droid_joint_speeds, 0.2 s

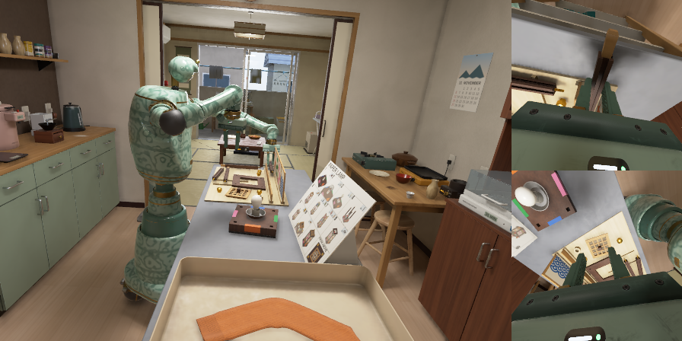R joints 100 72 -72 120 -124 131 111, 384 -326 1123, 1 7 -100, -95 31 1, 41. L joints 88 30 -101 48 -94 81 80, 616 261 889, 1 -26 -97, 100 0 1, 19. Torso joints 342. Base. Camera 443 -1563 1405, 4 95 -30, 100 -2 7

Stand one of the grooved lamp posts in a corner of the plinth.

[-0.35, -0.57, 0.41, -0.22, 0.46, -0.58, 0.55, 0.63, 0.46, 0.19, -0.05, 0.40, -0.08, 0.37, 0.13, 0.91, 0.000, 0.000, 0.000, 0.00]
